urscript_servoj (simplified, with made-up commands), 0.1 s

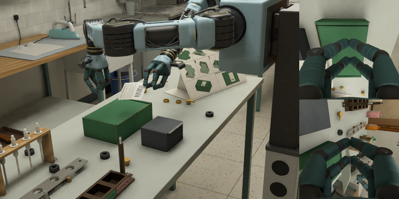R joints 103 22 -127 113 64 4 24, 372 123 203, 0 86 -51, 2 51 86, 0, tips 19 -4 131, 19 9 130, -19 8 131, -19 -5 131. L joints 89 44 -93 87 -92 85 42, 538 224 198, 3 0 -100, 100 0 3, 0, tips 19 6 130, 19 -7 130, -19 -4 130, -19 9 130. Torso joints 818. Base. Camera -335 1255 662, 50 -79 -36, -85 -52 -4
right: servoj([1.7920, 0.3811, -2.2202, 1.9754, 1.1235, 0.0725, 0.4169])
right: rq_move(255)
right: set_thumb([0.019, -0.004, 0.131])
right: set_index([0.019, 0.009, 0.130])
right: set_middle([-0.019, 0.008, 0.131])
right: set_ring([-0.019, -0.005, 0.131])
left: servoj([1.5521, 0.7764, -1.6240, 1.5156, -1.6013, 1.4806, 0.7415])
left: rq_move(255)
left: set_thumb([0.019, 0.006, 0.130])
left: set_index([0.019, -0.007, 0.130])
left: set_middle([-0.019, -0.004, 0.130])
left: set_ring([-0.019, 0.009, 0.130])
set_torso([0.818])
set_base([0.000, 0.000, 0.0000])

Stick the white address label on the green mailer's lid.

right: servoj([1.9638, 0.2174, -2.4881, 1.7668, 1.0526, 0.4017, 0.6384])
right: rq_move(254)
right: set_thumb([0.019, -0.002, 0.130])
right: set_index([0.019, 0.005, 0.129])
right: set_middle([-0.019, 0.004, 0.129])
right: set_ring([-0.019, 0.000, 0.129])
left: servoj([1.5523, 0.7755, -1.6234, 1.5160, -1.6009, 1.4813, 0.7437])
left: set_thumb([0.019, 0.004, 0.130])
left: set_index([0.019, -0.003, 0.129])
left: set_middle([-0.019, -0.001, 0.129])
left: set_ring([-0.019, 0.005, 0.129])
